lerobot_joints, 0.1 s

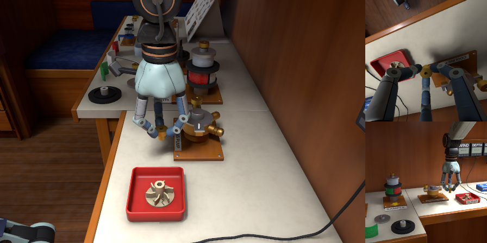R joints 9 24 92 2 55 -39, 499 -82 84, 0 0 -100, 87 49 0, 20, tips 0 -18 146, 15 9 146, -16 9 146. Torso joints 210. Camera 436 -530 410, 19 80 -56, 98 -22 2
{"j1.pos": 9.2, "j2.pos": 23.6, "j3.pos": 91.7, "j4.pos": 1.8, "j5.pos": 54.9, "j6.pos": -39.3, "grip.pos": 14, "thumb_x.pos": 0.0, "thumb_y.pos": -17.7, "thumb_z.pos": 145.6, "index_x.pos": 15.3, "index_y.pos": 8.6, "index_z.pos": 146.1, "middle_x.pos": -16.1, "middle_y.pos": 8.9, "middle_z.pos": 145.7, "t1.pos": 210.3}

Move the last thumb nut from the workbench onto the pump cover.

{"j1.pos": 8.9, "j2.pos": 24.1, "j3.pos": 88.1, "j4.pos": 1.7, "j5.pos": 58.2, "j6.pos": -64.4, "grip.pos": 3, "thumb_x.pos": 0.0, "thumb_y.pos": -6.5, "thumb_z.pos": 140.0, "index_x.pos": -0.4, "index_y.pos": -0.2, "index_z.pos": 137.4, "middle_x.pos": -1.4, "middle_y.pos": 0.2, "middle_z.pos": 137.5, "t1.pos": 210.3}
